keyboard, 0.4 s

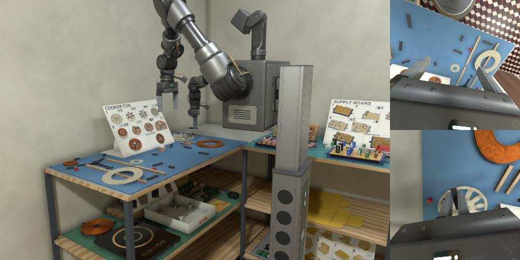R -1 388 2021, 0 100 -1, -17 0 -99, 13. L -128 187 1440, 0 100 0, -51 0 -86, 110. Base. Camera 1312, 0 20 98, 100 1 0

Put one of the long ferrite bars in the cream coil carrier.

R> a29 f17 w3 q1 x6
